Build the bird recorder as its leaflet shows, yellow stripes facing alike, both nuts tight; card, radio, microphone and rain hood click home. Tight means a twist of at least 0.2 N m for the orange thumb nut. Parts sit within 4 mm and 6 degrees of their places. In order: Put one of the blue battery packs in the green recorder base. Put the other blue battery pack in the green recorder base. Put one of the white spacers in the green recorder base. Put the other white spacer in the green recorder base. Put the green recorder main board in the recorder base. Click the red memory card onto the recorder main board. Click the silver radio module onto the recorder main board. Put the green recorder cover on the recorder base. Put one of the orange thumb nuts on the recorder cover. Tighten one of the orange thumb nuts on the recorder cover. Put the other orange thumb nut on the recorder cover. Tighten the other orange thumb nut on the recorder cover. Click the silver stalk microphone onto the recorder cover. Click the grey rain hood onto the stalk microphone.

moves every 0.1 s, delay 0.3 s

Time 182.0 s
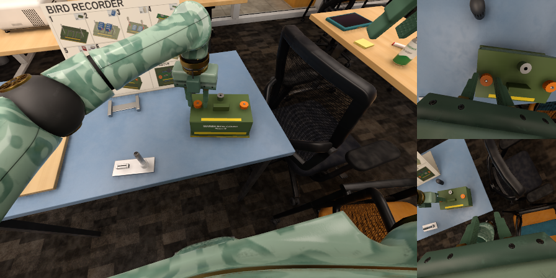C557 R566531316497594534600501507034e628513278 L491595344500600501599500511036e440545293

L500500499500442500500
L500499499500442500500
L500499499500442500500
L499499499500441500500e501485500
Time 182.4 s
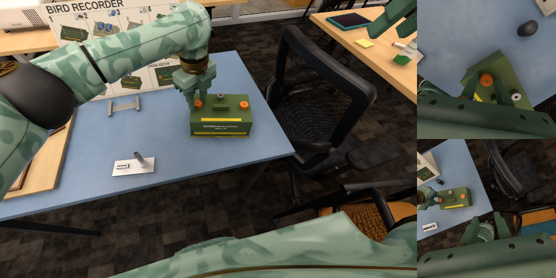C557 R566531316497594534600501507034e628513278 L491595344500600501553499585036e439540293

L500500499500441500500
L500499499500441500500
L500499500500442500500
L499499500501443500500
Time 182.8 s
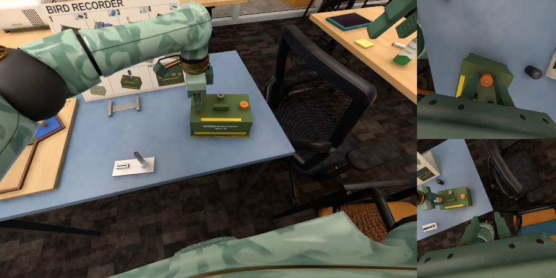C557 R566531317497594534600501507034e628513278 L491596344499600501467499594036e440535293

L499500499501442500500e503485499
L500499499500441499500
L500499500500442499500
L500499500500446500500
